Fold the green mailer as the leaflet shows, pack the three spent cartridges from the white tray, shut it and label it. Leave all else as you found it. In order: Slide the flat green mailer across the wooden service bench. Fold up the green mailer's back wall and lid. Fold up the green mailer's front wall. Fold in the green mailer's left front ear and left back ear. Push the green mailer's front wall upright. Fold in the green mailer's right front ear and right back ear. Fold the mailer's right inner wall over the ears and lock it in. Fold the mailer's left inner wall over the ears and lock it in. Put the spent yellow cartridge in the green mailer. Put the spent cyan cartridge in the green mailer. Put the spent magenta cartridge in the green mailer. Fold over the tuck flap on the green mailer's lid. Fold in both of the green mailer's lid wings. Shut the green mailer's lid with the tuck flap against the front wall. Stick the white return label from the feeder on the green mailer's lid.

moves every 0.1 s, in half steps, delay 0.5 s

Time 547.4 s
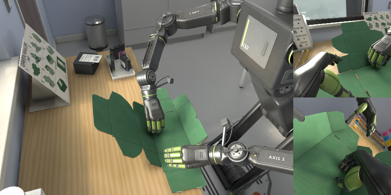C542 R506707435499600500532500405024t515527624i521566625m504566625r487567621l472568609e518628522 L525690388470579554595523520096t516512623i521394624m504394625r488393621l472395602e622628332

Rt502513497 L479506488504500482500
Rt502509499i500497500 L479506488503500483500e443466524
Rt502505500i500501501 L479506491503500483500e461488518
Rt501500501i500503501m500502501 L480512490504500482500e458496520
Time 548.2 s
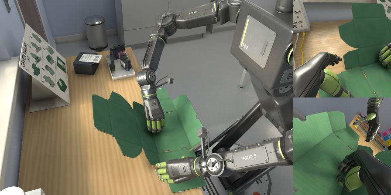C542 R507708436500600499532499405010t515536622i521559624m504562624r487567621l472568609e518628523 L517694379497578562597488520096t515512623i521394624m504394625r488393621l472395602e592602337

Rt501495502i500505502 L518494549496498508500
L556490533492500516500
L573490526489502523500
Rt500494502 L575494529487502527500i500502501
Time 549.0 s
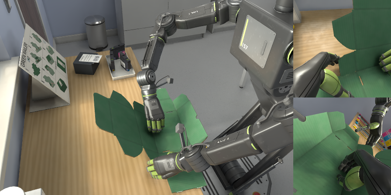C542 R507707436500600499532499405013t515534622i521561624m504564624r487567621l472568609e518628523 L512697387506578562595476520096t515512623i521392623m504394625r488393621l472395602e581600343

L491510576484498499500t506495502
L477516578483498497500t509491504
L471522575480498497500t512486506e421534544
L469530569482498496500t514485507i502499500e425538549
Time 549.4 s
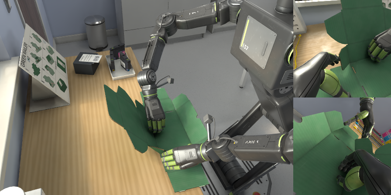C542 R508707435500600499533499405016t514532623i521561625m504565625r487567621l475568609e518628523 L525696393490584554598499521096t512515622i521394624m504394625r488393621l472395602e599609334

Ri500501500 L482522537492498499500t515487505e459526529
L496500495502498503500t513497502i501499500e509510496
L504480448512496506500t500503499i500499500e554492466
Rt501508499i500498499 L514470416516498506500t495506498m500499500e585480451
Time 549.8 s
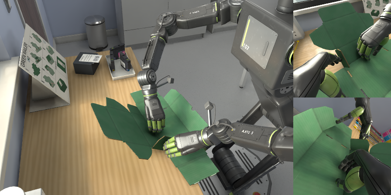C542 R507707436499600500532500405026t512524624i521564625m504565625r487566621l473568609e518628523 L525697405489589543598502520096t506522618i520396625m504394625r488393621l472395602e591612338

Rt501511498i500497499m500499500 L519476400516500506500t494506498e595480454
Rt501504500i500501500m500501500 L521486396515500504500t496504499e589476463
Rt501505500 L513492426e556482479
Rt502505500 L505496469e523496494
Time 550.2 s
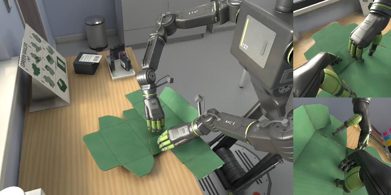C542 R507707436500600500532500405027t514523625i521566625m504565625r487567621l472568609e518627522 L521700412491593537598502519096t521505625i522395624m504394625r488393621l472395602e583616343

Rt502508499
L497498502500500500500
Rt502509499
Rt502510499 L501498502
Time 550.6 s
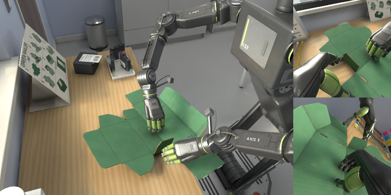C542 R507707436499600501532501405027t514523625i521565625m504565625r487567621l472568609e518627522 L525695390487587548598503521096t515512623i522395625m504393625r488393621l472395602e604610333

Rt502511499 L508492497493492500500
R507520503 L517482490483482500500e523500494
R508520501499500498500t502512498 L525478487477478502500e531508492
R508518501t502513498 L530480491474476501500e525514494
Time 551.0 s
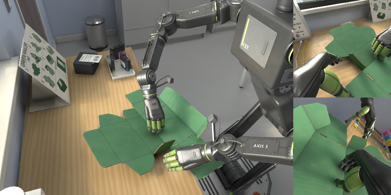C542 R507707436499600501532501405028t514523625i521566625m504566625r487567621l472568609e518627522 L525694388487587548598503521096t515512623i522395625m504393625r488393621l472395602e605611332

L531484495474476501500
Rt502513498 L532488499476476500500
R507516500497500500500 L535490504476476500500
Rt502513497i501500500 L535490507474476501500
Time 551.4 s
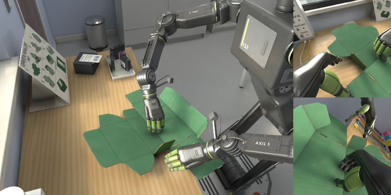C542 R506707436499600501532501405027t515524625i521566625m504566625r487567621l472568609e518627522 L526693387484589542596505527096t515512623i522395625m504393625r488393621l472395602e607611332

L535494511475476503500
R507514500499500498500 L537496513475476503500
R507514503500500500500i500501501 L537498518476476500500
R506512505t499496501i500503502r500502501 L538500522476476500500e422542542
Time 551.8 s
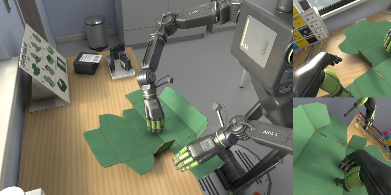C542 R506707436499600502532502405025t515526625i521566625m504566625r487567621l472568609e518627522 L533689385477595521590513542096t515512623i522395625m504393625r488393621l472395602e609613331

Rt498491502i500504502m499502501r500503502 L539504526478480501500e426546548
R505512506503500500500t498491502i501506502m499502501 L542508531483484500500e417528555
Rt499493501 L540518535e382476575
Rt499494501i501507502m500501501r500503501 L534526527494496499500e366442594
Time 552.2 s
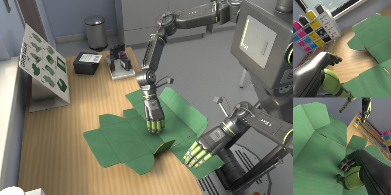C542 R507707435500600501532501405012t517537622i521563624m504565624r487565620l472568609e518627522 L542688386473596496579525556096t515512623i522396625m504393625r488393621l472395602e597621336

Rt499494501i501508502 L532528517e390454601
L527532513e435488574
Rt499495501i500509502m500501501 L516540506e480522534
L507546500e508540504
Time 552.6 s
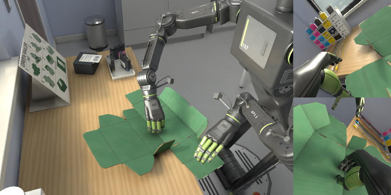C542 R507707435499600500532501405017t516532624i521562625m504566625r487566622l472568609e518627522 L551689391474594480570533563096t515512623i522396625m504393625r488393621l472395602e577625349

Ri500509502 L500548497500500500500e520546490
Rt499496501i501510502 L498538497e521536488
Rr500502500 L499518498
hold
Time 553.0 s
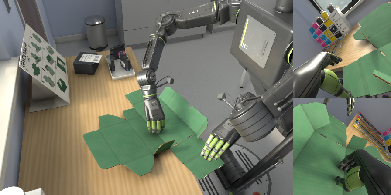C542 R507707435499600500532501405022t515528624i521563625m504567625r488567622l472568609e518627522 L556695395474594478570534563096t515512623i522396625m504393625r488393621l472395602e563620363

Ri500511502
Ri500511501
Rr500499500 L496500498
Rm501500500r500498500 L486500491e513496481
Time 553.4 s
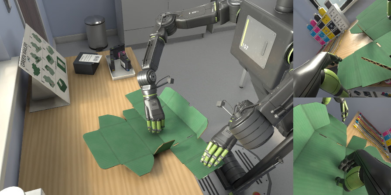C542 R507707435499600501532501405023t515527624i521564625m504567625r488567622l472568609e518627522 L557705394475594477570534563096t515512623i522396625m504393625r488393621l472395602e566629362

R505514504503502500500 L478498484500502500500e525494467
R502514503503506500500 L478498479500506500500e530492463
R500514500502508499500 L476500478500510500500e530488463
R497514500502508499500i500506501 L476500478500510500500e531488465
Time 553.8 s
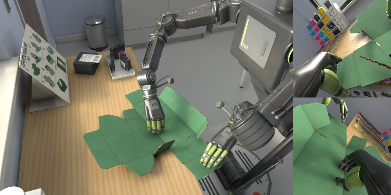C542 R507707435499600501532501405024t515527624i521568625m504567626r488569622l472568609e518627522 L556706394475594477570534563096t515512623i522396625m504393625r488393621l472395602e566629362

R496514498501510502500m499500500 L475498479500510500500t500497501e533488467
R495514496501510502500i501505501 L475498479500510500500e535490467
R492514496502510499500t500496500i501504501 L476498478500510503500t501497501e537494469
R492514496502510499500i501504502 L478498479500508503500t501497501e538498470
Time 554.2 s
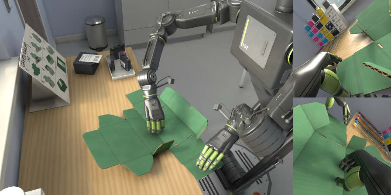C542 R506707435499600501529501404025t514527624i521568625m505566625r488567622l472568609e518627522 L552706391474594478572534561096t515514622i522396625m504393625r488393621l472395602e570628356

R493514497501510502500t500497501i500504502 L477498482500508500500t502497501e536498474
R494514499501508502500i500504502 L477498482500508500500e534496475
R493514500501508502500t500500501r500501500 L478498484501508502500t501497501e532496479
R494514499503510500500t500501500 L478498484501510502500e530496483
